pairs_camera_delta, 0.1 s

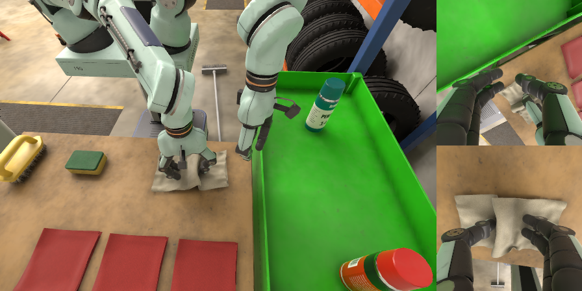R -82 69 603, 2 60 80, -100 6 -2, 51, tips 0 -37 177, 15 36 178, -15 37 178. L 84 6 534, 1 71 71, -48 63 -62, 23, tips 0 23 177, 15 -22 178, -15 -22 178. Camera 1345, -2 -60 -80

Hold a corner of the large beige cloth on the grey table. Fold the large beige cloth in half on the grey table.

R: position x=+3 y=+1 z=+1 rotation rx=+0.1 ry=+0.1 rz=+0.0 grip=-9 thumb thumb_x=+0 thumb_y=+5 thumb_z=+0 index index_x=+0 index_y=-5 index_z=+0 middle middle_x=+0 middle_y=-5 middle_z=+0 | L: position x=+0 y=+0 z=+0 thumb thumb_x=+0 thumb_y=+0 thumb_z=+0 index index_x=+0 index_y=+0 index_z=+0 middle middle_x=+0 middle_y=+0 middle_z=+0
